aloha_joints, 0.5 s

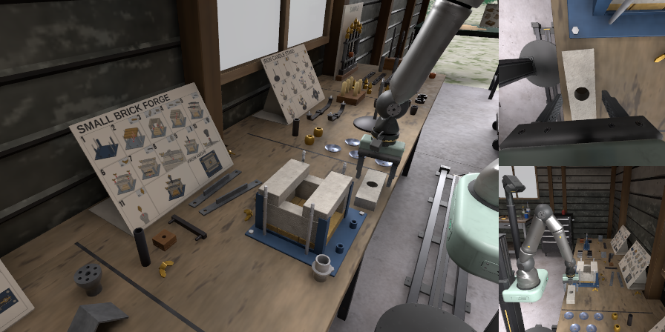R joints 15 20 16 144 -18 17 -75, 343 -1 54, 0 0 -100, 100 4 0, 75. Torso joints 516. Base. Camera 246 837 556, 45 -72 -52, -85 -53 0
[0.267, 0.353, 0.280, 2.510, -0.312, 0.302, -1.317, 0.68, 0.516, 0.000, 0.000, 0.000]

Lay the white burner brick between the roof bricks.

[0.227, 0.393, 0.238, 2.512, -0.348, 0.257, -1.282, 0.68, 0.516, 0.000, 0.000, 0.000]
